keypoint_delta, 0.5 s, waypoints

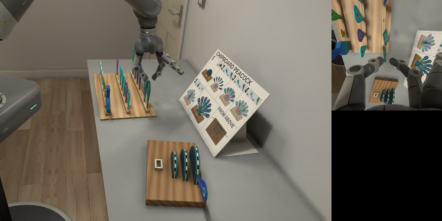R -8 513 1081, 12 99 4, 95 -12 27, 14, tips 0 -20 176, 30 125 157, 0 17 178, -30 125 157. Base. Camera 694, 6 53 85, 99 -11 0

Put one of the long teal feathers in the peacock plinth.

R501523500510499502491502497t500505500i500500500m500494500r500500500 B500500500
